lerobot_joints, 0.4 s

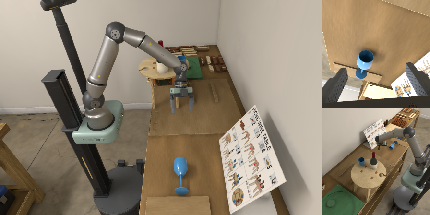R joints -26 26 -20 107 -29 57 92, 520 -38 210, 0 -54 -84, 93 32 -20, 92. Torso joints 577. Base. Camera 501 -913 929, -8 78 -62, 100 4 -8
{"j1.pos": -26.0, "j2.pos": 25.5, "j3.pos": -20.3, "j4.pos": 107.0, "j5.pos": -28.5, "j6.pos": 56.5, "j7.pos": 92.5, "grip.pos": 83, "t1.pos": 576.9, "forward.pos": 0.0, "left.pos": 0.0, "turn_left.pos": 0.0}

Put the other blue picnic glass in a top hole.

{"j1.pos": -25.2, "j2.pos": 32.5, "j3.pos": -27.8, "j4.pos": 112.3, "j5.pos": -37.4, "j6.pos": 45.7, "j7.pos": 108.8, "grip.pos": 83, "t1.pos": 576.0, "forward.pos": 0.0, "left.pos": 0.0, "turn_left.pos": 0.0}
